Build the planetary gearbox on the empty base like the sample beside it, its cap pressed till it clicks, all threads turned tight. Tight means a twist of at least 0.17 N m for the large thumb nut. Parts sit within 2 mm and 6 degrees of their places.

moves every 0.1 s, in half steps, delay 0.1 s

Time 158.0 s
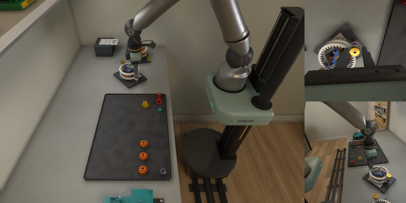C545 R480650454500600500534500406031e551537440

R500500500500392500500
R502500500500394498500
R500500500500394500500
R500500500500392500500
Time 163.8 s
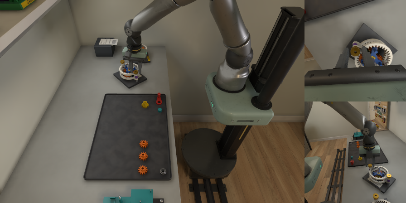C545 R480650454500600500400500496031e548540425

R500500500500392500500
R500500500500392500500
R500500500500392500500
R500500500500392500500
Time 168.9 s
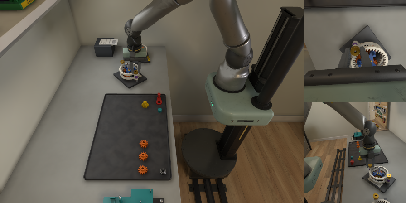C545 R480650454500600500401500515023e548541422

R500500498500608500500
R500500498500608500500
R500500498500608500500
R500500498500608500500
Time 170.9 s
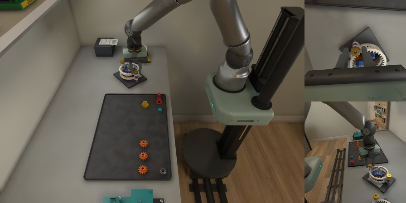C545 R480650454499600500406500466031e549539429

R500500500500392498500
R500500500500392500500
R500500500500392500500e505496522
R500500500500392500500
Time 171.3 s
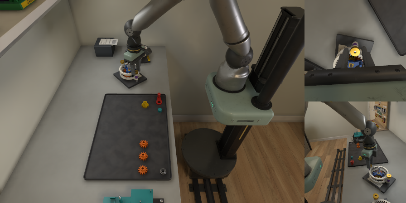C545 R480651454500600500463500407031e550537436

R500500500500392500500
R502500500500394500500
R500500500500392500500
R500500500500392500500
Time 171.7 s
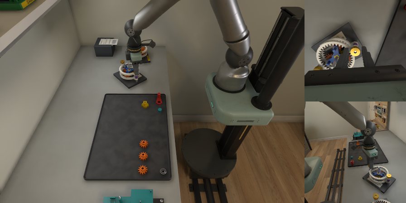C545 R480651454500600500543500410031e551537442

R500500500500392500500
R500500500500392500500
R500500500500392500500
R500500500500392500500
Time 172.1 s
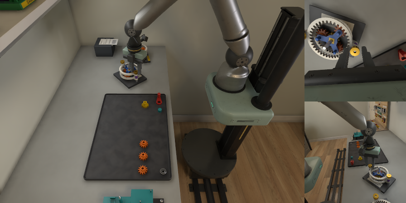C545 R480651454500600500596500472031e551536448

R500500500500392500500
R500500500500394500500e499500518
R500500500500394500500
R500500500500392500500
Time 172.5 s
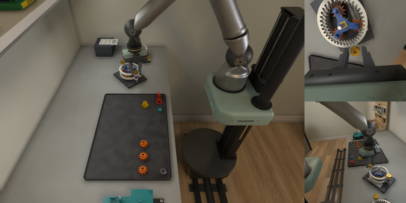C545 R480650454500600500585500552031e551537453

R500500500500400500500
R500500500500438500500
hold
hold
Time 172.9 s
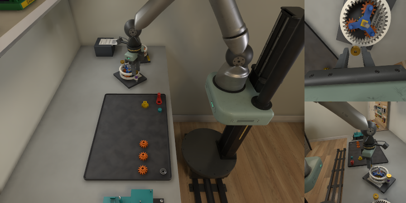C545 R480650454500600500542500591031e551537457

R500500500500500500481
hold
hold
hold
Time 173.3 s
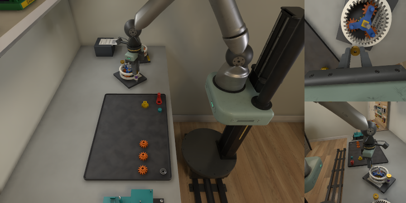C545 R480650454500600500541500591022e551537457

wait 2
R500500500500548500500
R500500500500594500500
R500500500500606500500
R500500500500606500500
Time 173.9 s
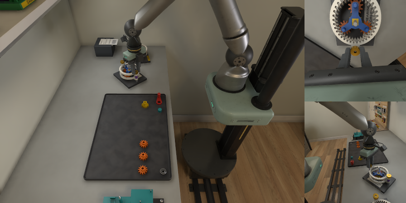C545 R480651454500600500584500555022e551537453

R500500500500608500500
R500500500500608500500
R500500500500608500500
R502500500500608500500
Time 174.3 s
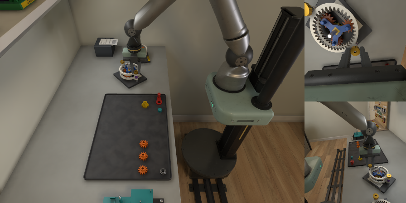C545 R480651454500600500597500475022e551536447

R502500500500608500500
R502500500500608498500
R502500500500608498500e495504466
R502500500500608500500
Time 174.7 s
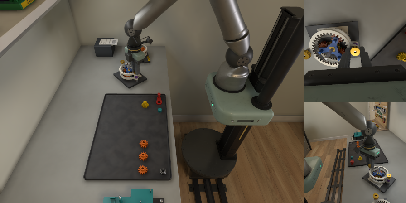C545 R479651454500600500546500411022e550537441

R502500500500608500500
R502500500500608498500
R502500500500608498500
R502500500500608500500
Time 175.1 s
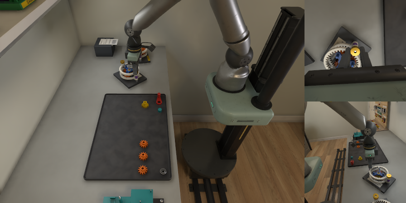C545 R479651454500600500465500406022e550538435

R502500498500608500500
R502500498500608500500
R502500498500608500500
R502500498500608500500
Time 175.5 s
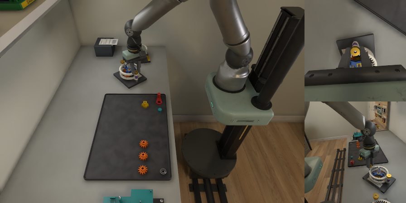C545 R480651454500600501407500463022e549539428

R502500498498608500500e493514462
R502500498498606500500
R502500498500606500500
R502500500500608498500
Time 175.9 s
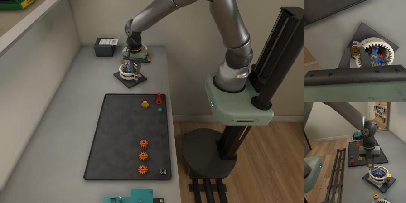C545 R480651454500600500410499544022e547542420

R500500500500608498500
R500500500500608500500
R500500498500608500500
R500500500500600500510
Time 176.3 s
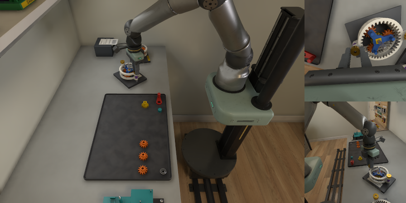C545 R480651454500600500473500596022e545546412

R500500500500562500509
hold
hold
R500500500500492500500
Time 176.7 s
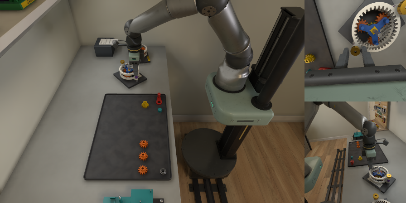C545 R480651454500600500500500600031e545548409

R500500500500454500500
R500500500502412500500
R500500500500394500500
R500500500500392500500e507480534
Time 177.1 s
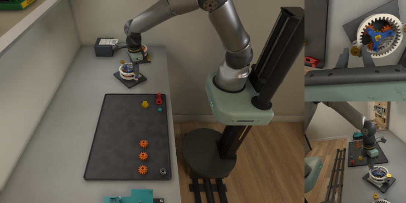C545 R480651454500600500447500585031e546544415

R500500500500392500500
R502500498500392500500
R500500502500392500500
R500500502500392500500
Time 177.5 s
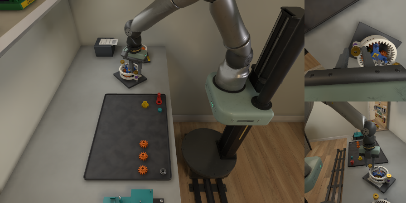C545 R480651454500600500401500517031e548541423

R500500500500394500500
R500500500500394500500
R500500500500392500500
R500500500500392500500
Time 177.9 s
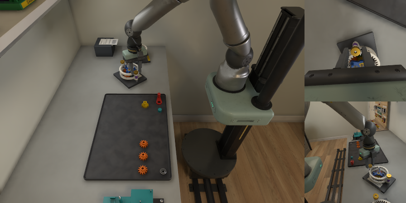C545 R480651454500600500421500438031e549538431

R500500500500392500500
R500500498500392498500
R500500500500392498500e501498520
R500500500500392500500
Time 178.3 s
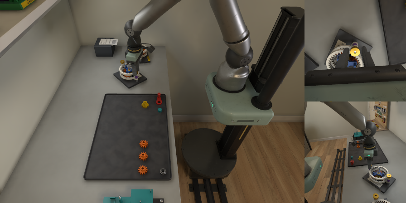C545 R480651454500600500493500400031e550537437

R500500500500392500500
R500500500500394500500
R500500500500394500500
R502500500500392500500
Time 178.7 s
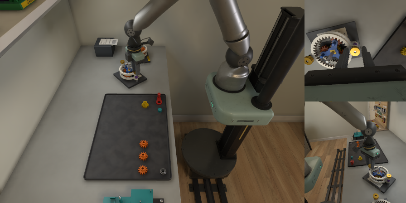C545 R480651454500600500569500428031e550537443

R500500500500392500500
R500500500500392500500
R500500500500392500500
R500500500500400500500
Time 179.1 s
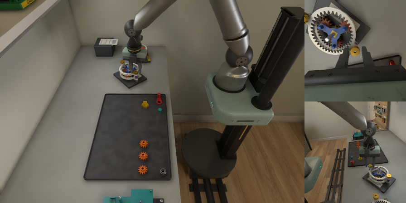C545 R480651454500600500600500503031e551537449

R500500500500438500500
hold
hold
R500500498500500500481
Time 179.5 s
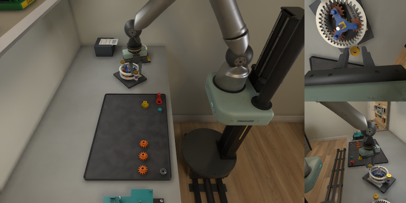C545 R480651454500600500595500530031e551537451

hold
hold
R500500500
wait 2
R500500500500544500500
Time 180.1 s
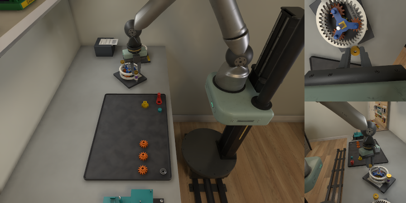C545 R480651454500600500595500530022e551537451

R500500500500586500500
R500500500500598500500
R500500500500598500500e497500470
R500500500500598500500
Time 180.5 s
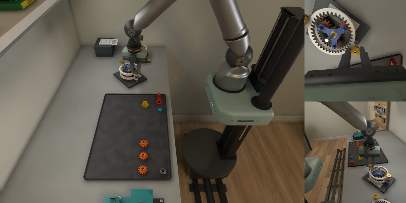C545 R480651454500600500592500461022e551537446

R502500500500598500500
R502500500500598500500
R502500500500598500500
R502500500500598500500
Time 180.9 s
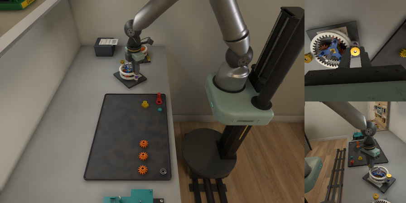C545 R479651454500600500540500408022e550537441

R502500500500600500500
R502500500500600500500
R502500500500598500500
R502500498500598500500
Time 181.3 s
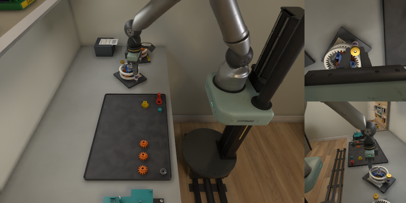C545 R479651454500600500465500406022e549537435

R502500498500598500500
R502500498500598500500e495508466
R502500498498594500500
R500500500500484500500
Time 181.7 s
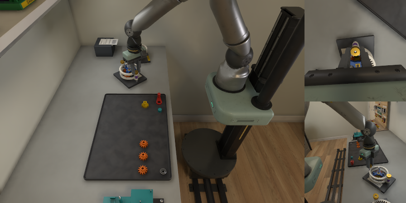C545 R480651454500600500411500454023e549539429

hold
hold
hold
hold
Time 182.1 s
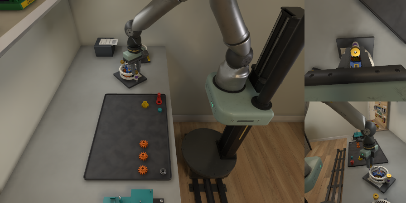C545 R480651454500600500425500434022e549538431

R498500502500516500500
R498500502500532500500
R500500500500540500500
R500500500500538500500
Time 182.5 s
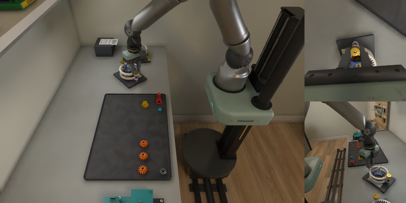C545 R480651454500600500414500449023e549539430

R500500500500524500500
hold
hold
R500500500500502500510
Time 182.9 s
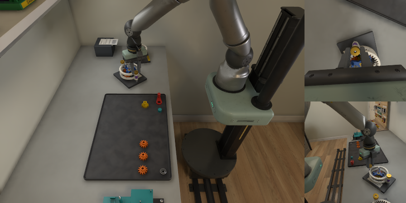C545 R480651454500600500409500458023e548539429

R500500500500502500508
hold
hold
R500496500
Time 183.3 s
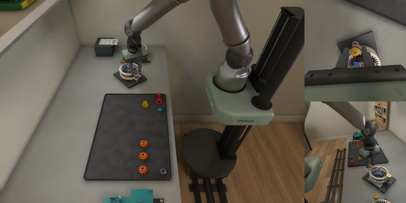C545 R480651454500600500409500459031e548539429

R500480500
R500464498500500500494
R502450488500498500500
R503448474500494500500
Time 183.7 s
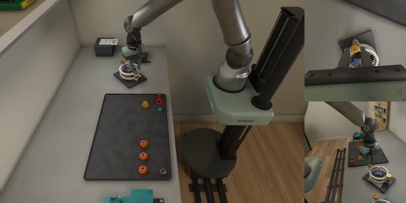C545 R480644453500600500409500458025e553536429

R508468442500486500500
R511494412500480500500
R514506396500476500500
R514510396500476500500
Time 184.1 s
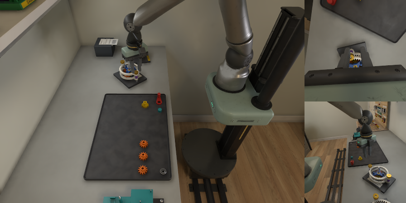C545 R482640436500600500416500446025e558534425

R514516394500476500500
R514520394500476500500
R514520394500476500500
R514522394500476500500
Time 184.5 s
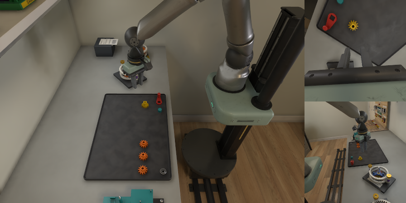C545 R485644412499600501428500431025e560535418

R514524394498476500500
R514522396498476500500
R514522396500476500500
R514522394500476500500
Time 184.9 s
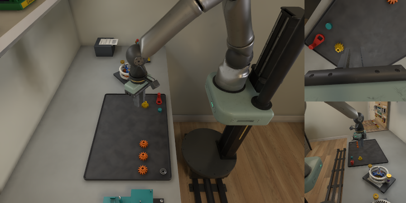C545 R488649389500600501442500419025e559539410

R514522394500476500500
R514522396498476500500
R514526398498476500500e494532450
R511530406500478500500
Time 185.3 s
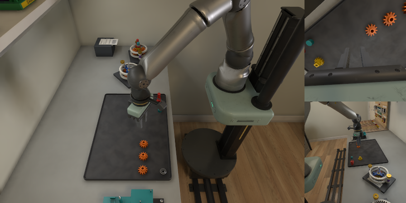C545 R491654365500600500458500409025e557545399

R508532434500486500500
R505532468498494500500
R502520490
R500506498500498500500
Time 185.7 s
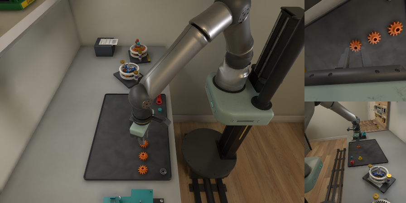C545 R492661356500600500464500407025e556550393

hold
hold
R500508500500500500497
R500516500
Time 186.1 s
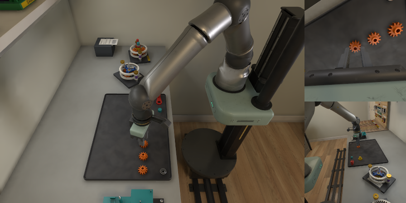C545 R492661356500600500465500406022e555550393

R500518500
R500516500
R500510500
hold
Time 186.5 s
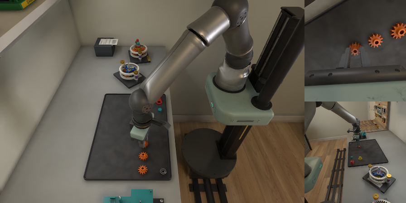C545 R492665356500600500465500406022e554551392

hold
R500500500500500500485
hold
hold
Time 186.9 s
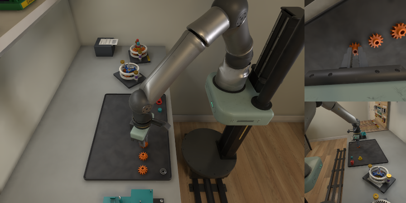C545 R492665356500600500465500406013e554551392

hold
R500490500
R500474500
R498458510
R493444528500502500500
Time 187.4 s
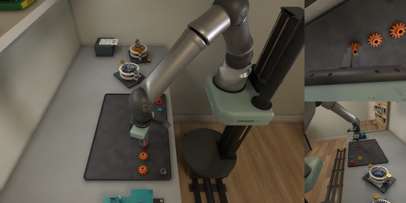C545 R492661356500600500465500406013e556549394

R488448554
R481466579500502500500
R475478595
R474480599500502500500
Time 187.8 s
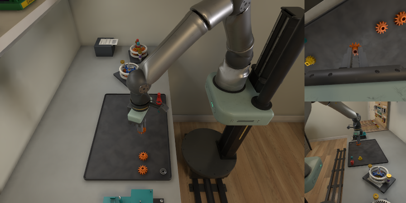C545 R489651370500600500464500407013e557542404

R476482599500504500500
R476484599
R476482599
R477480597500502500500
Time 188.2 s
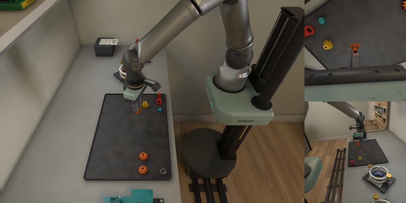C545 R483647392500600500462500407013e556538414

R477480597500504500500
R476482599
R476482599502502500500
R477482597502504500500
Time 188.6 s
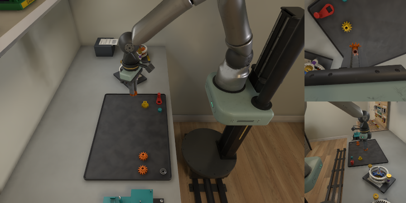C545 R478643414500600500461499408013e555536423

R475482597
R474482599500502500500e485504525
R476484599500502500500
R477488597
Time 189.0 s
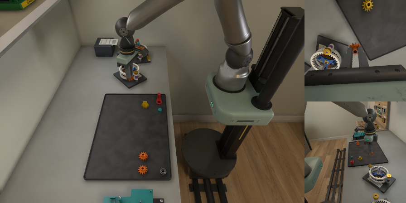C545 R473639437500600500459500409013e552537429

R474490599500504500500
R474492599
R477496597502502500500
R479500591502502500500
